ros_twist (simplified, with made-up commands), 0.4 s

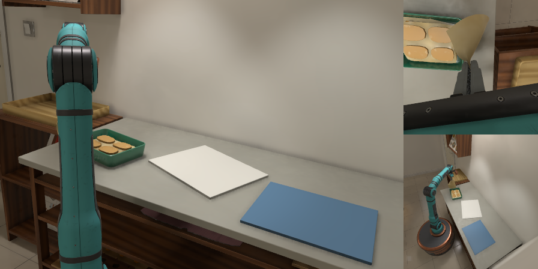R 581 448 234, 0 0 -100, -7 100 0, 3. Camera -574 -574 600, 87 35 -33, 40 -92 7

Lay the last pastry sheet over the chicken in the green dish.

twist: {linear: {x: -0.007, y: -0.174, z: -0.076}, angular: {x: 0.00, y: 0.00, z: 0.00}}
gripper: {position: 0.000}
